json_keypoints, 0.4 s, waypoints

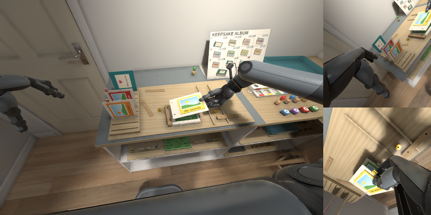R 490 -265 122, 1 96 -28, -1 -28 -96, 0, tips 17 39 123, 24 55 124, 6 54 124, -14 42 57. L 372 294 307, 0 1 -100, -94 34 0, 96, tips 17 13 122, 29 -106 123, 6 -107 125, -18 -107 121. Base. Head -8 52. Camera 125 -10 573, 61 -9 -79, -14 -99 0
{"right": {"points": [489.7, -380.3, 155.1, 490.6, -262.2, 131.7, 490.3, -267.7, 112.4], "thumb": [16.7, 39.3, 123.1], "index": [24.2, 55.1, 124.3], "middle": [5.6, 54.1, 124.4], "ring": [-13.5, 42.3, 56.8]}, "left": {"points": [372.5, 293.4, 426.9, 318.0, 314.0, 307.0, 426.9, 274.1, 306.8], "thumb": [16.9, 12.7, 121.9], "index": [29.1, -106.0, 123.5], "middle": [5.6, -107.0, 124.6], "ring": [-18.0, -107.0, 121.0]}, "base": [0.0, 0.0, 0.000], "head": [-0.139, 0.906]}

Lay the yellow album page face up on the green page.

{"right": {"points": [489.4, -374.3, 150.2, 489.1, -256.1, 127.7, 489.5, -261.4, 108.4], "thumb": [20.3, 65.2, 111.1], "index": [23.2, 41.7, 118.6], "middle": [5.6, 39.9, 116.7], "ring": [-13.3, 41.5, 57.2]}, "left": {"points": [372.5, 293.3, 428.0, 318.0, 313.9, 308.1, 427.0, 274.0, 307.9], "thumb": [16.8, 12.6, 122.0], "middle": [5.6, -106.9, 124.6]}}
